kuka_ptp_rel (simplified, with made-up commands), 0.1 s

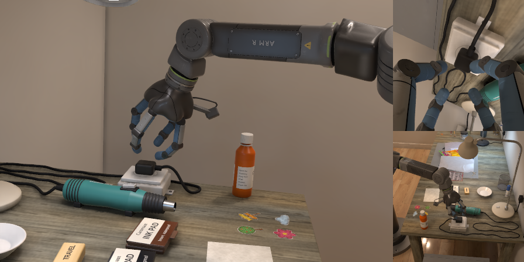R joints -133 -76 -119 30 119 -62 95, 695 -418 855, 40 -19 -90, 43 90 0, 50, tips 0 -33 146, 33 0 146, 0 33 146, -33 0 146. Camera 494 491 1116, 11 -97 -24, -99 -13 6

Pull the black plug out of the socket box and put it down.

PTP_REL {A1 0.44, A2 -0.52, A3 -0.02, A4 1.04, A5 -0.55, A6 0.99, A7 0.59}
GRIP(49.8)
